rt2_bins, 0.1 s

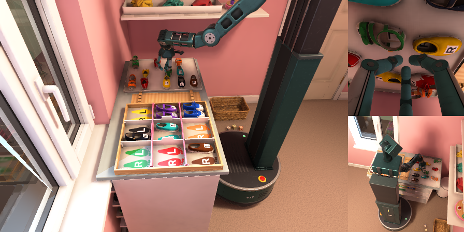R 515 -287 80, 16 -8 -98, 46 89 1, 13, tips 0 -15 152, 13 7 152, -13 7 152. Base. Camera 527 976 758, -4 -76 -65, -100 6 -1

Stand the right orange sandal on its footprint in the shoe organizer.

0 128 128 128 128 128 128 231 128 128 128 128 128 128 128 128 128 131 128 116
